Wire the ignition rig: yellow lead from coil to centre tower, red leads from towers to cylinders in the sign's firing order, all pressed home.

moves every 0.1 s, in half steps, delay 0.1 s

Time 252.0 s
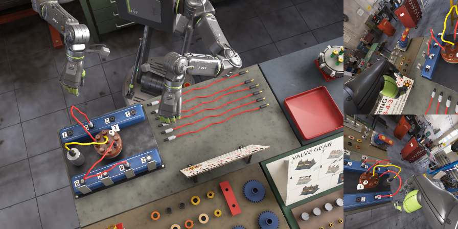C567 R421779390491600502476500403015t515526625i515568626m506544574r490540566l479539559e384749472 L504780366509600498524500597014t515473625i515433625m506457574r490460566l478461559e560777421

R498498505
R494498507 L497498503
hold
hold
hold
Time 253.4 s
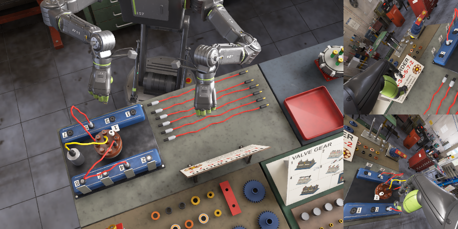C567 R452779383491600500496500400015t515526625i515568626m506544574r490540566l479539559e397749457 L538780375509600500504500600014t515473625i515433625m506457574r490460566l478461559e580776438

B493508577
B494507575
B495507572
B495507567
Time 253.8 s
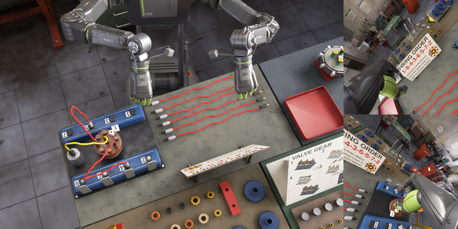C567 R488779381491600498518500402015t515526625i515568626m506544574r490540566l479539559e417749441 L574780393508600502481500598014t515473625i515433625m506457574r490460566l478461559e600776463

B495506558
R496498502 B496505548
B497504537
B498503524
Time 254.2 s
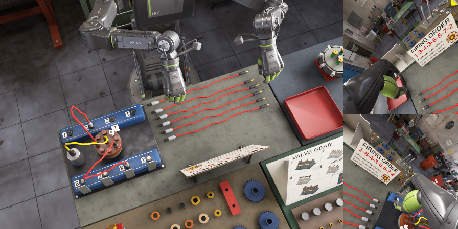C567 R514779385491600497534500406015t515526625i515568626m506544574r490540566l479539559e436749432 L597780411508600503465500594014t515473625i515433625m506457574r490460566l478461559e612777486

B499501510
hold
hold
R493542494496500511500 L504538501504500489500 B500500501
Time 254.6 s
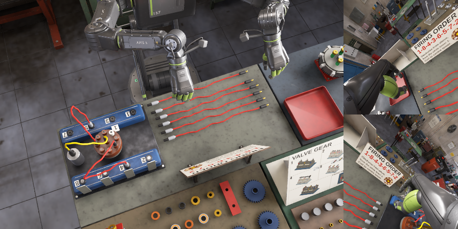C567 R518779386491600496537500407015t515526625i515568626m506544574r490540566l479539559e440749430 L600780415508600504463500593014t515473625i515433625m506457574r490460566l478461559e614776492

R492584490491500523500 L514578503509500477500
R490606488490500527500 L518600504512500474500
R489604485488500526500e519532488 L516598501510500473500
R487604485488500526500e525534489 L512596501510500473500
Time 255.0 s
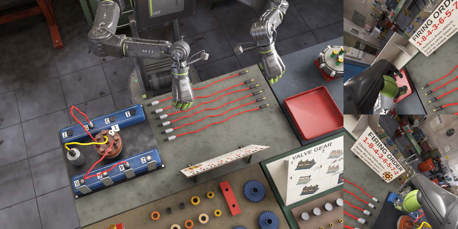C567 R516797383476597491537500407015t515526625i515568626m506544574r490540566l479539559e442754428 L604796415523597510462499593013t515473625i515433625m506457574r490460566l478461559e615782494

R485604486490500527500e529538490 L512596503510498473500
R485606486490500527500e533542491 L512598503510498473500
R487602485488500526500e539544492 L514596503510500473500
R487604483488500526500e540548494 L514596501512500474500
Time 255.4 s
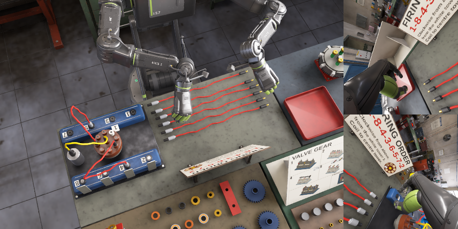C567 R513820380458589483537500407015t515526625i515568626m506544574r490540566l479539559e448762426 L608817415541589517461500592013t515473625i515433625m506457574r490460566l478461559e615790495

R487604483489500524500 L514596501512500474500
R487602485489500524500 L512596501510500473500
R486596487491500525500 L512592503509500475500
R488584487491500521500 L510580502509500477500e483528486
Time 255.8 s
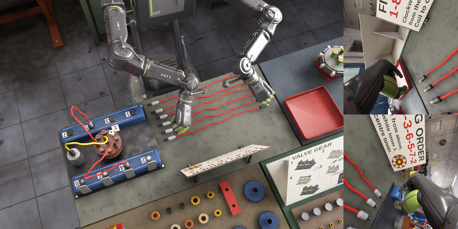C567 R511842376442578477538500407015t515526625i515568626m506544574r490540566l479539559e457773425 L613838415557578524461500592013t515473625i515433625m506457574r490460566l478461559e613798494

R492566490492500517500 L508562502506500481500
R495538497494500509500 L504534501
R496510501 L500508502500500498500
hold
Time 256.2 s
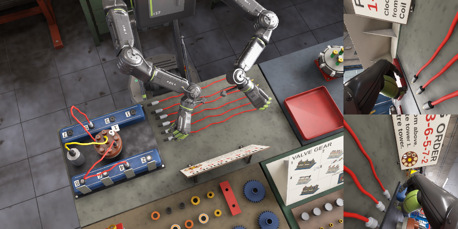C567 R509854374434571474537500407015t515526625i515568626m506544574r490540566l479539559e464783427 L615849415565571528461500592013t515473625i515433625m506457574r490460566l478461559e610803491

hold
hold
hold
L500498500
R500498500
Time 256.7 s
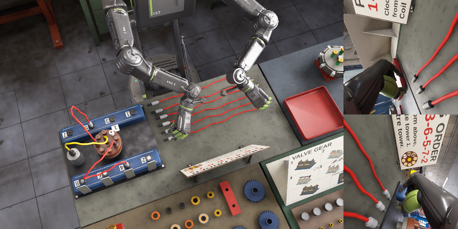C567 R509854374435571473537500407015t515526625i515568626m506544574r490540566l479539559e464783426 L615849415565571528461500592013t515473625i515433625m506457574r490460566l478461559e610803492

hold
hold
hold
R499522504500502500500 L494520499500502500500
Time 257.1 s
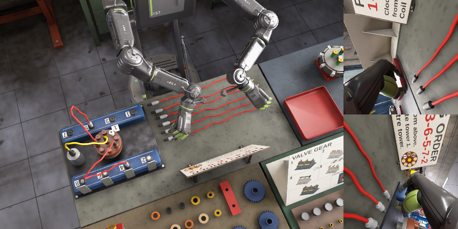C567 R509854374435571474537500407015t515526625i515568626m506544574r490540566l479539559e464783427 L615849415565571528461500592013t515473625i515433625m506457574r490460566l478461559e610803492

R501544504500504500500 L490544498500504500500
R501548504 L492548498
R499538504e509542506 L494538499500502500500
R497530503e505534505 L496528501
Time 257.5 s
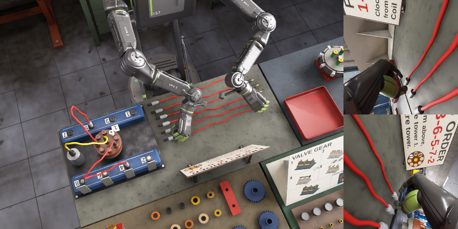C567 R510862375434571475536500407015t515526625i515568626m506544574r490540566l479539559e466789428 L614857414565571527462500593013t515473625i515433625m506457574r490460566l478461559e608806491

R496522501e505520505 L495520503
R498512502 L498510502
hold
Rt503500500
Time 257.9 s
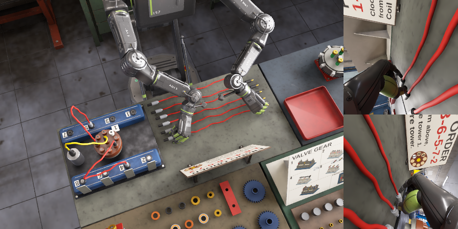C567 R510865375434571474535499407015t513526624i515567625m506544574r490540566l479539559e467793428 L614861414566571526462501593013t514473624i515433625m507457574r490460566l478461559e607809491

Lt501501500
Rt503506500i501495500 Lt501495500i500504500
R496506501t502506500 L498502502
R495502503 L498500502
Rt502506500i501493500 Lt501495500i501505500
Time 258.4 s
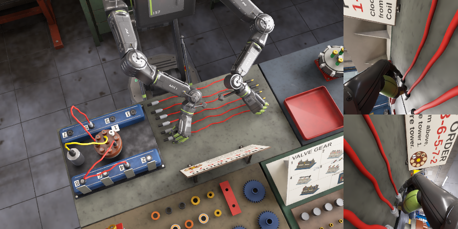C567 R510865375434571474536499407012t513528625i515566626m506544574r490540566l479539559e467793429 L614861414566571526463501593010t514470625i515434625m507457574r490460566l478461559e607809491

L497500503t501495500i501506500
Rt501505500i501492500 Lt501495500
Rt501505500i501491499 Lt501499500i501507500
Rt501500500i502490499 Lt500501500i501508500
